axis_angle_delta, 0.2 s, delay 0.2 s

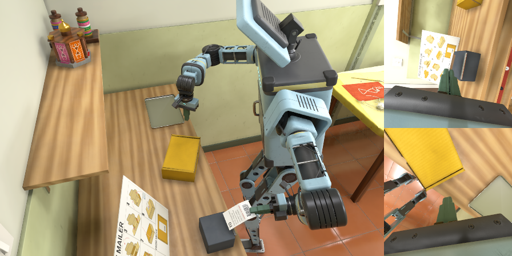R 429 -72 172, 0 0 -100, 95 -31 0, 0. L 124 426 157, 96 9 -26, -25 -4 -97, 0. Base. Camera 297 1010 1095, 7 -74 -67, -100 -9 0

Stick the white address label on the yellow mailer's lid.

right position: 0.0 0.0 0.0
left position: 3.4 -0.9 -0.1; rotation: -0.18 0.02 -0.98 3.9; gripper: 0.0
base: 0.0 0.0 0.0
